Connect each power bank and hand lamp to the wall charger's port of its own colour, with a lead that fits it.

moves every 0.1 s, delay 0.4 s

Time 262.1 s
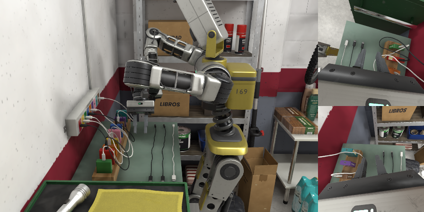C521 R484630605482567572597499525026e491547623 L481630511499584446400500500030e481556471

R508543508500504500500 L507543500498500500500
R503533503 L503534500
R501522500 L501523500500500500500
R500511499 L500511500
hold
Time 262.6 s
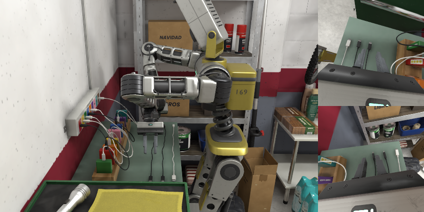C521 R494653616493564576600500509026e487565624 L490653511500577436400500501030e476571485

hold
R500500500
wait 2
R499508511500500500492e505513517 L500508489500501500494e501500500
R497516522501501500500e509519528 L500516478e501503487
R497519526e511520529 L500518475500502500500
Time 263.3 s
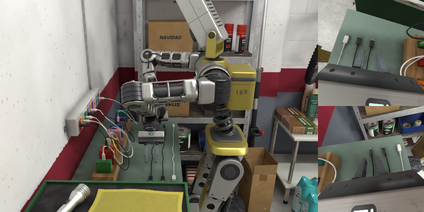C521 R495661616493565576600500509026e486574623 L490662511500577436400500500030e476579488

R497518522500501500500e513521527 L500518476e504514480
R499516515e512520521 L499516484e505518482
R499514509e507514510 L500514491e504516490
R500508503 L500508497
hold
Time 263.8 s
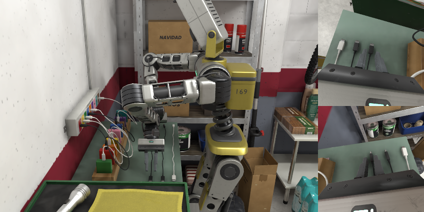C521 R494667624494564577600500508018e489581632 L490667503499576436400500502024e477580484

hold
R500501500500500500482 L499501500500501500476
hold
L500501500500500500500
hold
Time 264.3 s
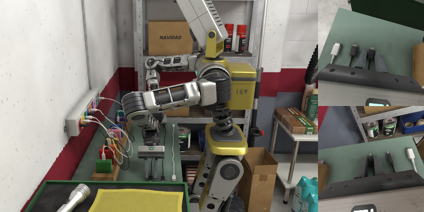C521 R493672628494564577600500507018e492586637 L490673499498576436400500503024e478586479

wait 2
R500487497499500500500 L500486502
R500471494497500500500 L500471505500501500500
R500460491492500500500 L500461506500503500500
R500457488488501500500 L501457507500506500500
R498457485484501499500 L499456507500508500500
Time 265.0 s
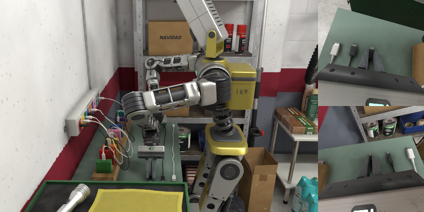C521 R493672628494564577600500507009e492587637 L490673499498576435400500503015e478586479

R497459484482501499500 L497457507499509500500
R493462483482501499500 L492460508499511500500e502471504
R489465481482501499500e523476521 L488463509500513500500e503468504
R485468480481501499500e521480517 L484465509500514500500e505462504
R482469480481501500500 L481466509500515500500e508462506
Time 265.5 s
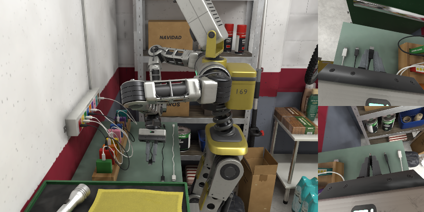C521 R493652623495576564600501507009e498571648 L490653502492577436401500512015e478573477

R480472480482501500500 L478468510499516500500
R478473479482501499500 L476469511500516500500
R477473478481501499500 L475469510500517500500
R477474478481501500500 L475470510500517500500
R477476479482501500500 L475472510500518500500
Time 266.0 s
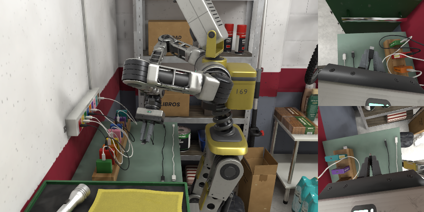C521 R487633612497594534600502504009e510559659 L483632507477577440406500535015e480554479

R476479479482501499500 L475474510500518500500
R477482479482501499500 L477477510500519501500
R478485480483501500500 L479481510500519501500
R479489481484500500500 L480486509500519500500
R479492482485500500500e495504497 L481489508500519500500
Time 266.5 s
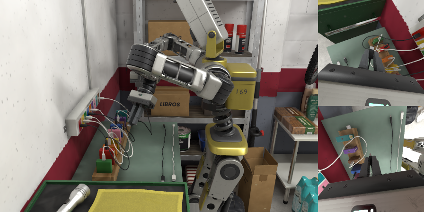C521 R476620602498600503600502502009e514558662 L471617512461577449420500560015e485544474

R480496483485501500500 L483492508500519500500
R481498484486501500500 L484494508500518500500
R481501484487501500500 L485497508500518500500
R481502484487501500500 L486499508500519500500
R482505483487501499500 L486501507500519500500
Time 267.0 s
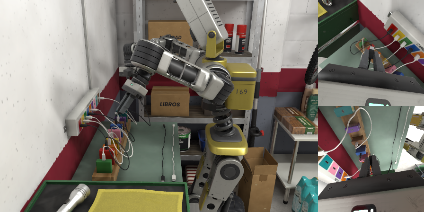C521 R462611590499595469600501500009e511560660 L458606518444576467449500586015e489540467

R482508481488501499500 L485501507500518500500
R484516476489500500500 L484501507500516500500
R486522472491500500500e487515487 L485501505500514500500
R492528471495501500500 L488501503501509501500
R497532471498501500500 L491501501
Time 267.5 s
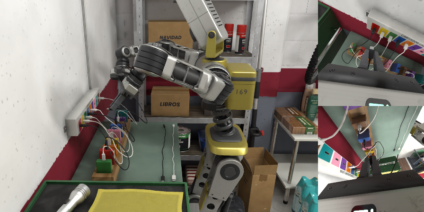C521 R452612581499584446600501498009e507567658 L450604522437577488482500598015e492543459

R499533472 L492501501500500500500
R500530475 L493502501
R500523481 L495501500
R500515488 L497500500
R500507494
